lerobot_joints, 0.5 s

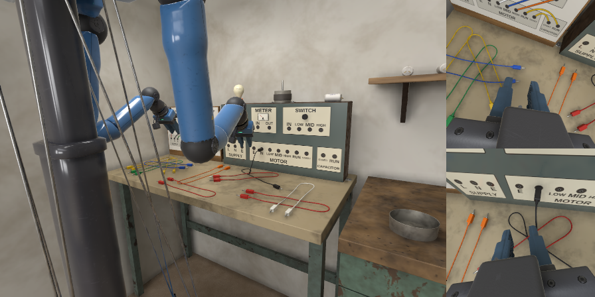R joints -15 -1 112 2 -70 -2, 549 -82 155, 63 20 -75, 30 -95 0, 27. L joints 1 -18 138 -7 -79 9, 442 249 213, 66 13 -74, 20 -98 0, 26. Torso joints 742. Base. Camera -366 -645 373, 78 59 -22, 59 -80 -5
{"right_j1.pos": -15.1, "right_j2.pos": -0.7, "right_j3.pos": 112.0, "right_j4.pos": 1.9, "right_j5.pos": -70.2, "right_j6.pos": -2.4, "right_grip.pos": 28, "left_j1.pos": 1.0, "left_j2.pos": -17.8, "left_j3.pos": 138.3, "left_j4.pos": -7.2, "left_j5.pos": -79.0, "left_j6.pos": 8.9, "left_grip.pos": 28, "t1.pos": 741.5, "forward.pos": 0.0, "left.pos": 0.0, "turn_left.pos": 0.0}

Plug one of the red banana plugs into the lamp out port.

{"right_j1.pos": -8.7, "right_j2.pos": 0.8, "right_j3.pos": 107.6, "right_j4.pos": 24.3, "right_j5.pos": -76.9, "right_j6.pos": -37.8, "right_grip.pos": 28, "left_j1.pos": 1.0, "left_j2.pos": -17.8, "left_j3.pos": 138.3, "left_j4.pos": -7.2, "left_j5.pos": -79.0, "left_j6.pos": 9.0, "left_grip.pos": 28, "t1.pos": 741.6, "forward.pos": 0.1, "left.pos": 0.0, "turn_left.pos": 0.0}
